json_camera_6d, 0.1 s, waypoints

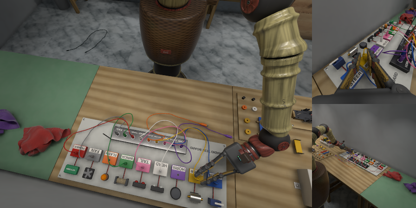R 177 276 546, -78 58 24, -48 -79 37, 21. Base. Camera 680, -1 -42 -91
{"arm": {"position": [0.177, 0.276, 0.546], "rotation": [-0.408, -0.172, -0.897, -0.481, -0.794, 0.371], "gripper": 0.021}, "base": [0.000, 0.000, 0.000]}

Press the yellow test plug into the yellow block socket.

{"arm": {"position": [0.170, 0.280, 0.548], "rotation": [-0.408, -0.172, -0.897, -0.483, -0.792, 0.372], "gripper": 0.021}, "base": [0.000, 0.000, -0.001]}
